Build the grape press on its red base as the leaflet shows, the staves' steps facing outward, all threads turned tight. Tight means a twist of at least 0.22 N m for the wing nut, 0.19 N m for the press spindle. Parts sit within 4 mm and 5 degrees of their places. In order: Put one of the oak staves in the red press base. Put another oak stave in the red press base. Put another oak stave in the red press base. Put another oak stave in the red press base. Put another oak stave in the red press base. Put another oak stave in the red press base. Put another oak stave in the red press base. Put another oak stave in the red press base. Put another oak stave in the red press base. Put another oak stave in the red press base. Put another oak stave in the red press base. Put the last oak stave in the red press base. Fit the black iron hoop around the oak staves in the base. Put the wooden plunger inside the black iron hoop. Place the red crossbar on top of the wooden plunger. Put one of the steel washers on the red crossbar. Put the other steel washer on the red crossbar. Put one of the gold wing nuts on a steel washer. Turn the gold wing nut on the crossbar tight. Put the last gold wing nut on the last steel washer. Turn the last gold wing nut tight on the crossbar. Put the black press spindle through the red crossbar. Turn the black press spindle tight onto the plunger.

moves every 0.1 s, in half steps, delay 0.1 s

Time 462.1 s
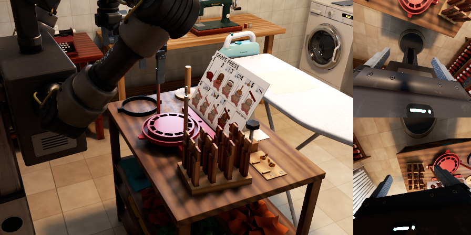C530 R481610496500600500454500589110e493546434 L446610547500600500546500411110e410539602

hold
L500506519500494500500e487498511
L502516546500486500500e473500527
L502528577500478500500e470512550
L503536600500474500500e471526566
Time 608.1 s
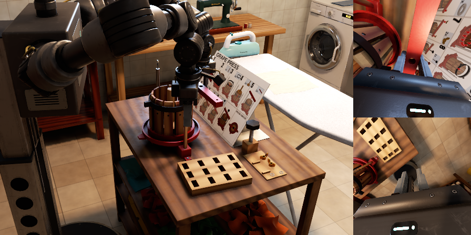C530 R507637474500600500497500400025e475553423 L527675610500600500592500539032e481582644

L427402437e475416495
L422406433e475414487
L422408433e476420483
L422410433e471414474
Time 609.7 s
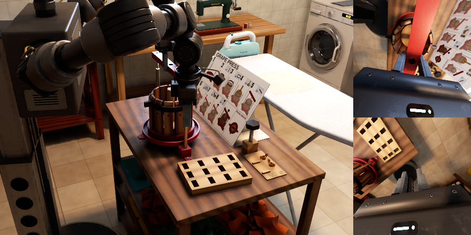C530 R506637474500600500497500400025e475553423 L495642583500600500592500540032e472553637

L497516499
L497512499
L497506499
hold
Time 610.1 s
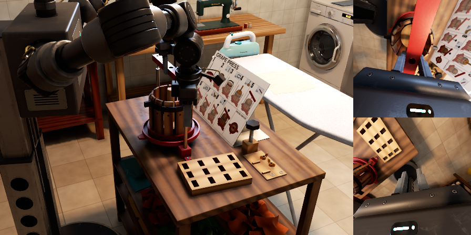C530 R506637474500600500497500400025e475553423 L495645583500600500592500540032e473555637

hold
hold
R503500495 L498510501
R506500487 L498526501
R512500479 L498536501
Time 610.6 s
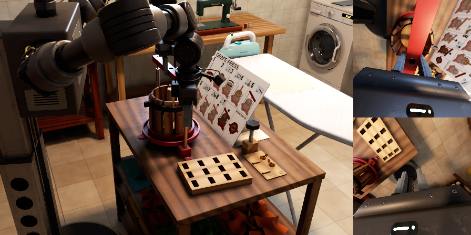C530 R507637474500600500497500400025e475553423 L495647583500600500592500540032e474556637

R517498474 L499534498
R519498469 L499520498
R521500466 L498508501500500500512
R522500464
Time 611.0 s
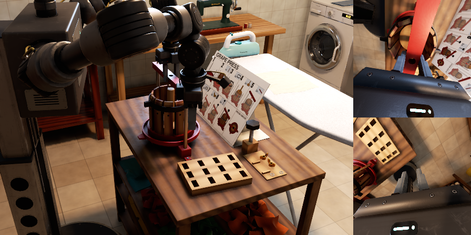C530 R510637469500600500497500400025e474555421 L495654583499600500592500540032e476560636

R526500462 L498496501
R526500464 L498472507
R526500464 L498446520e472460517
R526498464 L492442555e456460548
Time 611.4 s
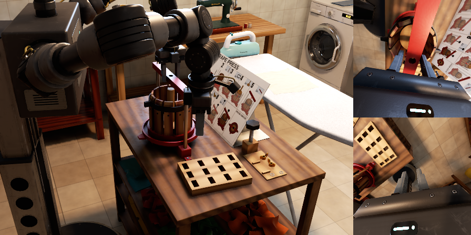C530 R515637462500600500497500400025e473556419 L495652583500600500592500540044e476559637

R524498463 L485456591e443474579
R523500465 L481470617e435488599
R524498469 L483478623e430496598
R522498472 L484480627e427500593
